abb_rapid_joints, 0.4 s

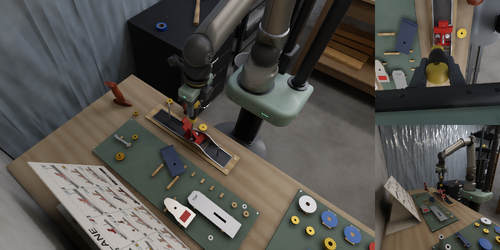R joints -7 6 -14 116 2 59 79, 441 -42 1030, 1 0 -100, -100 -5 -1, 31. Torso joints 482. Base. Camera 846 237 1639, -46 -34 -82, -62 78 3
MoveAbsJ [-7.4,5.6,-14.2,115.5,1.5,58.6,79.5], vmax, fine, tool0;
g_MoveTo 30.9;
Set_torso [481.8];
Set_base [0.0,0.0,0.0];

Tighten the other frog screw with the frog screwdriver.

MoveAbsJ [-4.3,5.4,-11.1,115.8,1.3,58.6,32.7], vmax, fine, tool0;
g_MoveTo 21.6;
Set_base [0.0,0.2,0.0];
